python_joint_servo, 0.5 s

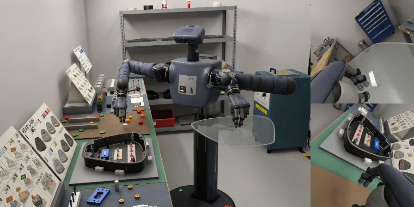R joints 74 101 -88 139 76 -42 10, 359 -313 93, 0 0 -100, 85 52 0, 46, tips 15 16 124, 24 77 125, 7 77 125, -10 40 66, -21 39 60. L joints 63 90 -48 133 52 -98 82, 429 446 233, 13 14 -98, -68 -71 -19, 7, tips 15 -35 124, 24 -57 125, 6 -58 126, -10 -43 56, -22 -42 51. Torso joints 701. Base. Camera 1667 956 734, -76 -59 -29, -60 80 -4
right.servo_j([1.299, 1.770, -1.544, 2.419, 1.319, -0.730, 0.175])
right.gripper.move(0.046)
right.move_thumb(0.015, 0.016, 0.124)
right.move_index(0.024, 0.077, 0.125)
right.move_middle(0.007, 0.077, 0.125)
right.move_ring(-0.010, 0.040, 0.066)
right.move_little(-0.021, 0.039, 0.060)
left.servo_j([1.093, 1.564, -0.832, 2.325, 0.905, -1.707, 1.432])
left.gripper.move(0.007)
left.move_thumb(0.015, -0.035, 0.124)
left.move_index(0.024, -0.057, 0.125)
left.move_middle(0.006, -0.058, 0.126)
left.move_ring(-0.010, -0.043, 0.056)
left.move_little(-0.022, -0.042, 0.051)
torso.move(0.701)
base.move(0.000, 0.000, 0.000)

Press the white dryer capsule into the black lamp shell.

right.servo_j([1.312, 1.972, -1.639, 2.436, 1.477, -0.654, -0.118])
right.move_thumb(0.015, 0.017, 0.124)
right.move_middle(0.007, 0.078, 0.125)
left.servo_j([1.094, 1.562, -0.830, 2.326, 0.904, -1.711, 1.433])
left.gripper.move(0.000)
left.move_thumb(0.017, -0.054, 0.117)
left.move_index(0.022, -0.047, 0.121)
left.move_middle(0.006, -0.048, 0.121)
left.move_ring(-0.010, -0.043, 0.055)
left.move_little(-0.021, -0.041, 0.052)
